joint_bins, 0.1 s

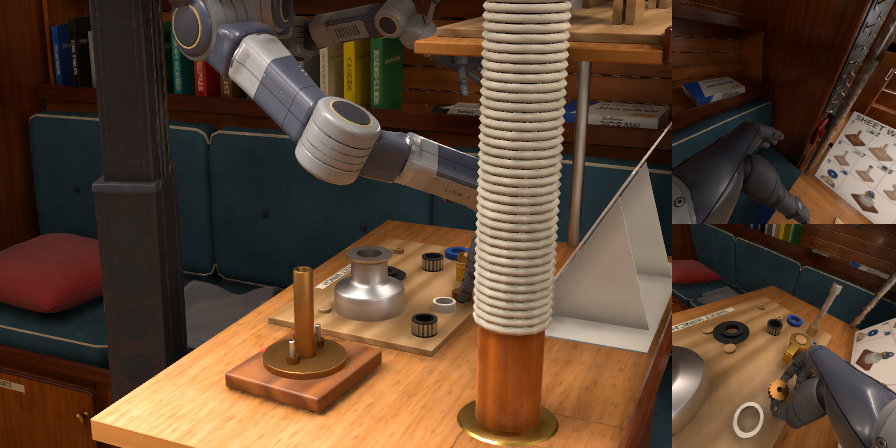R joints 39 62 -97 51 116 -74 -74, 466 -164 888, -35 5 -93, 12 99 1, 15, tips 15 26 124, 15 67 125, 7 44 66, -10 40 59, -21 40 54. L joints 81 72 -86 117 48 -51 92, 524 250 1155, 41 -58 -71, -82 -57 0, 96, tips 15 12 123, 21 -106 124, 4 -106 125, -13 -107 122, -28 -104 102. Torso joints 702. Base. Camera 376 -1602 1440, -8 95 -29, 100 8 -1

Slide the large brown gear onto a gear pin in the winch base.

132 132 129 135 127 123 130 0 128 128 128 128 128 128 128 128 127 128 129 127 128 128 128 128 128 128 128 128 128 128 255 128 128 128 128 128 128 128 128 128 128 128 128 128 128 128 128 128 128 128
